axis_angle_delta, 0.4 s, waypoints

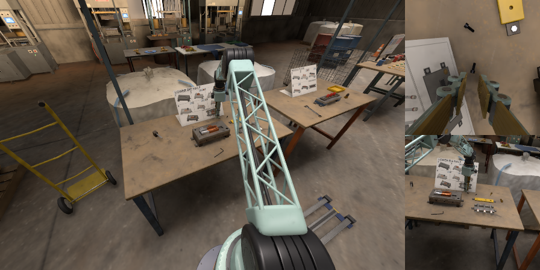R 982 -409 46, 0 0 -100, -93 36 0, 24. Base. Camera 56 174 775, 67 -32 -67, -43 -90 0

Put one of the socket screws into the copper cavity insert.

position: 0.0 -0.1 -2.2; rotation: -0.05 -0.10 0.99 1.6; gripper: 1.8
